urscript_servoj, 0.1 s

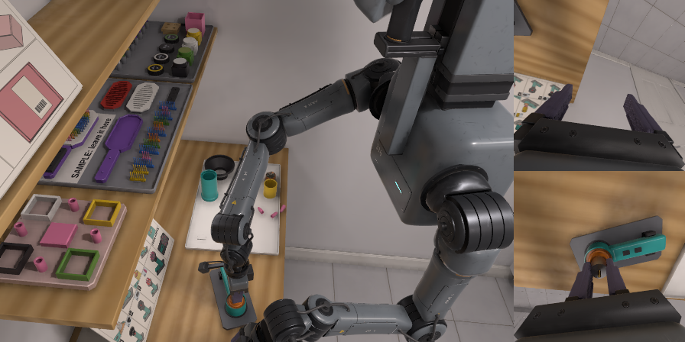R joints 69 -2 -105 64 -69 -13 -30, 454 35 86, 0 0 -100, 10 -99 0, 27. L joints -5 0 5 120 9 -86 -13, 478 301 204, 47 6 -88, -2 100 6, 94. Torso joints 724. Base. Camera 515 698 1175, -11 -73 -67, -99 12 4
servoj([1.2120, -0.0270, -1.8284, 1.1143, -1.1967, -0.2183, -0.5280]) # right
rq_move(182) # right
servoj([-0.0897, 0.0075, 0.0789, 2.0868, 0.1590, -1.4985, -0.2342]) # left
rq_move(0) # left
set_torso([0.724])
set_base([0.000, 0.000, 0.0000])

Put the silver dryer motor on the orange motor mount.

servoj([1.2008, -0.0331, -1.8369, 1.0955, -1.1809, -0.2204, -0.5402]) # right
rq_move(255) # right
set_base([0.000, 0.000, -0.0001])
